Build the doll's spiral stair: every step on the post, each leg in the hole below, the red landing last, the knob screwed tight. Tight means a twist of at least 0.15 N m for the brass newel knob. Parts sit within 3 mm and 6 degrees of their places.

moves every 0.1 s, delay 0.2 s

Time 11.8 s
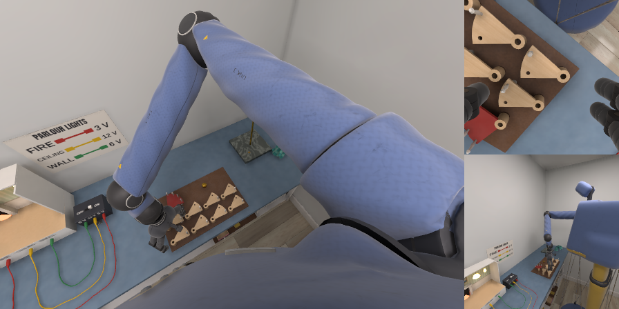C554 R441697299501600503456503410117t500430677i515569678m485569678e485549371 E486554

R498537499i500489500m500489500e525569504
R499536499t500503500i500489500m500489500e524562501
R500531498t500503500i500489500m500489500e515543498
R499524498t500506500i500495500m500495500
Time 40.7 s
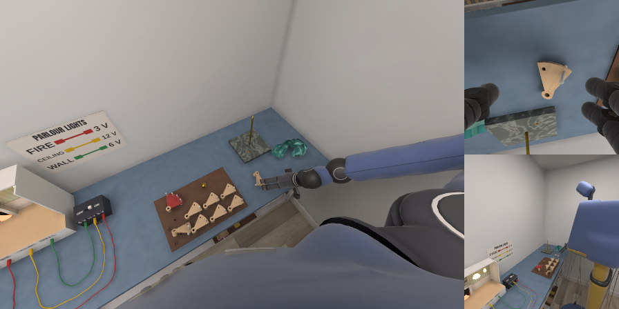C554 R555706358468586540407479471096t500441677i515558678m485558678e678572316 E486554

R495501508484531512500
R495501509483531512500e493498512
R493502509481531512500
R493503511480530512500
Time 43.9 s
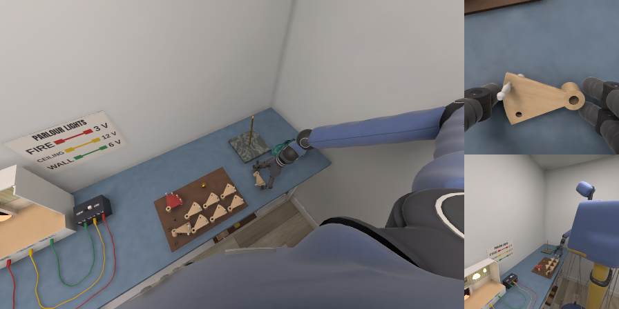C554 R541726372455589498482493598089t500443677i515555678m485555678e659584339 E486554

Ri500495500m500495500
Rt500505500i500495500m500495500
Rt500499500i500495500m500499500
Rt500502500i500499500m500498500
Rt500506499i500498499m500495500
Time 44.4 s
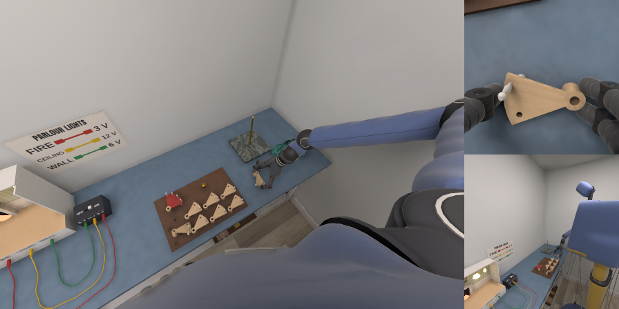C554 R541726372455589498482493598080t500447677i515550678m485551678e659584339 E486554

Rt500511499i500495499m500492500
Rt500511499i500494499
Rt500511499i500493499m500490499
Ri500493500m500489499
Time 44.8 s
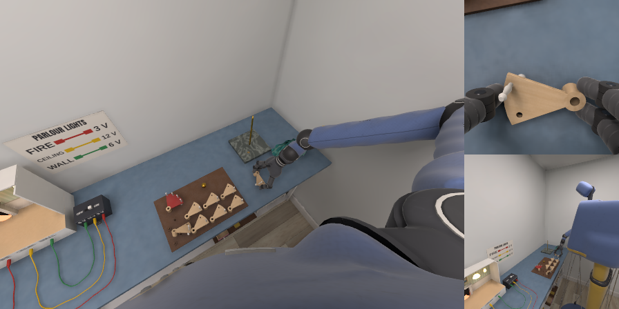C554 R541726372455589498482493598078t500449676i515548678m485551678e659584339 E486554

hold
Ri500494500
R500497499
R500492499
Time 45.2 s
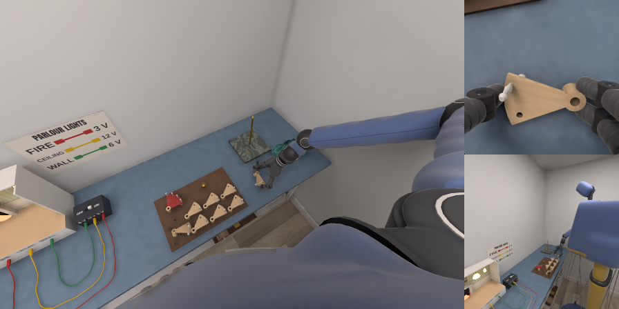C554 R541726372455589498482493598077t500449676i515547678m485550678e659584339 E486554

R499487499
R499484499
R500484499
R500484499
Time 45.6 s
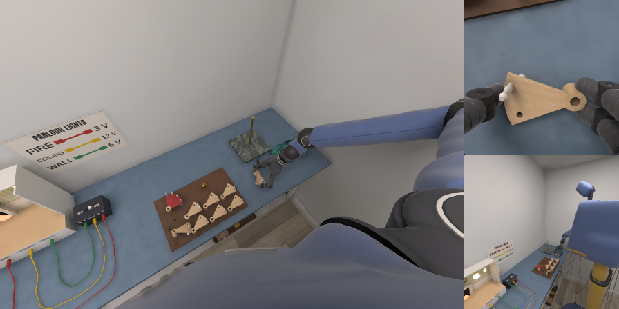C554 R541721372455589498482493598077t500449676i515547678m485550678e661582338 E486554

R499484499
R499484499
R499485499
R499490499
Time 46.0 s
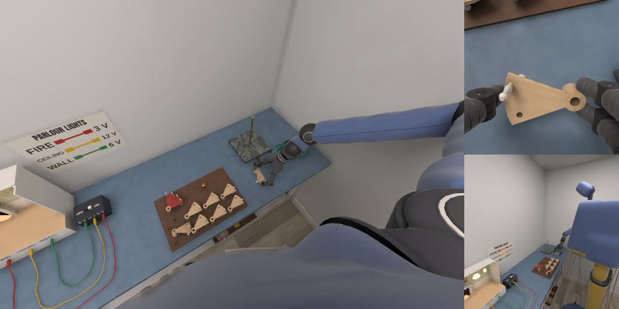C554 R541715372455589498482493598077t500449676i515547678m485550678e663579337 E486554

R499495499
hold
hold
R498485507496503495500e493491512
R497469516493505490500e484484524
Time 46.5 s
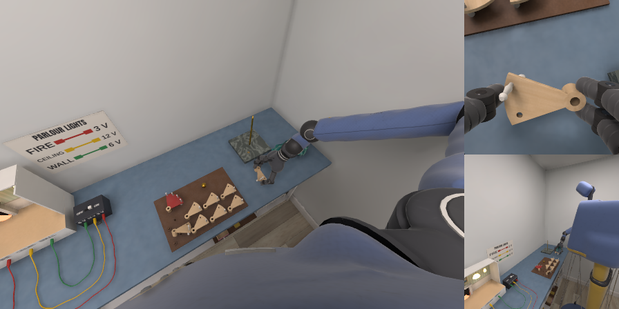C554 R541713372455589498482493598077t500449676i515547678m485550678e663578337 E486554

R495455527494505487500
R496449531495503487500
R496446533496502488500
R496446535497502488500e475473530
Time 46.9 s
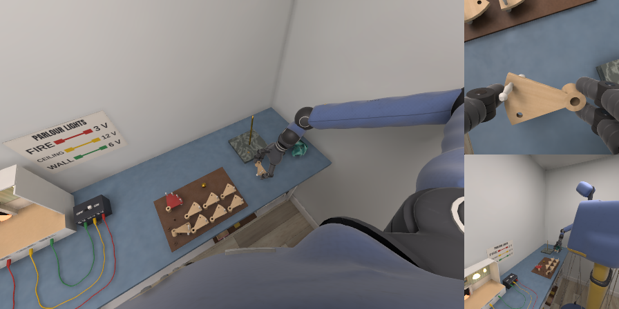C554 R540700380466594494487502599077t500449676i515547678m485550678e657571346 E486554

R495447536499502489500e471472531
R495447538500501489500
R495449540500501490500
R494452542501501490500
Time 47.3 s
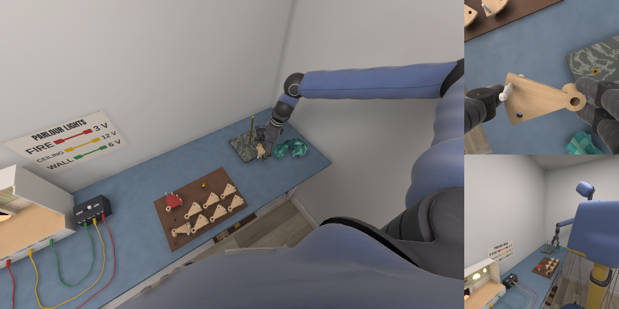C554 R540679394479598492491506599077t500449676i515547678m485550678e647560357 E486554

R494454544502502490500
R494456544502502490500
R495461542503501491500e466471523
R495468538503501492500e464463521
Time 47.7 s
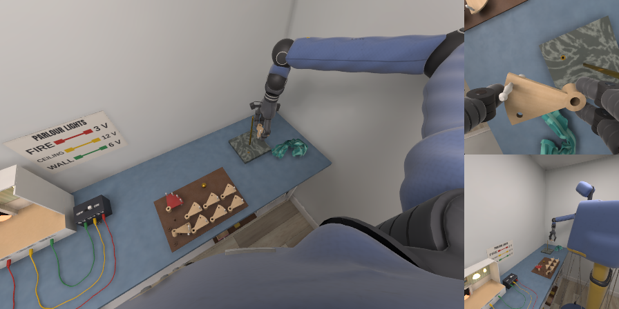C554 R539661412492599494494506600077t500449676i515547678m485550678e634551367 E486554

R497479525503501494500e476470513
hold
hold
hold
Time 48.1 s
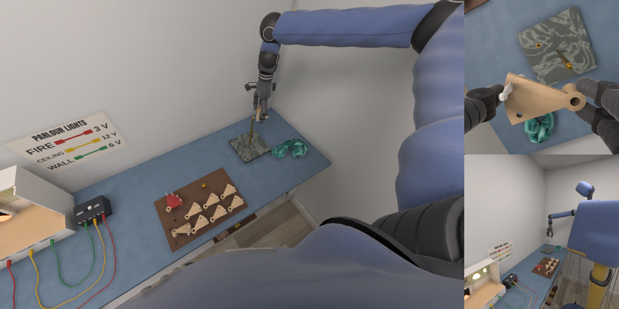C554 R538650425500600496496504600077t500449676i515547678m485550678e626540372 E486554

R498499499
R492505498
R487511497500499500500
R484514496
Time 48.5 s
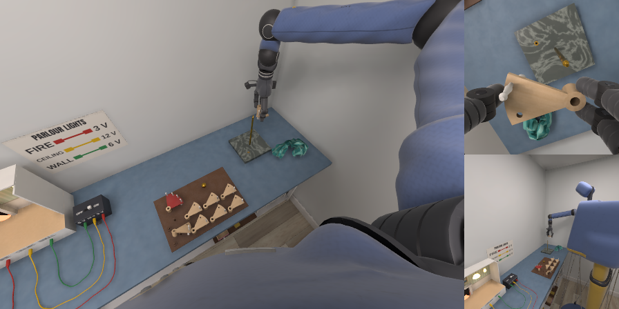C554 R538650425501600497496503600077t500449676i515547678m485550678e625539373 E486554

R484514496501499500500
R489514496
R495513497
R499511498
